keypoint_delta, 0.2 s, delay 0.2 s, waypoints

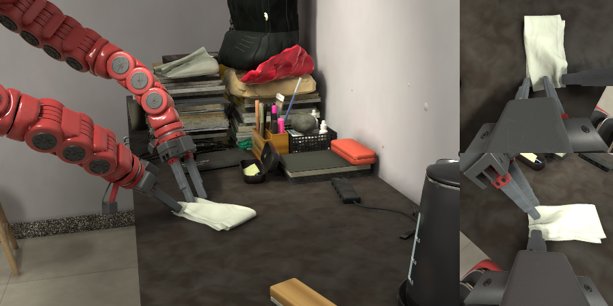R -143 457 1161, 52 70 49, 69 0 -73, 0. L -100 455 1213, 34 86 -37, -66 -6 -75, 28. Camera 474, -1 28 96, 100 5 0

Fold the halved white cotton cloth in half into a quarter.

R501501500498502500498502500 L501501502505500504497499495
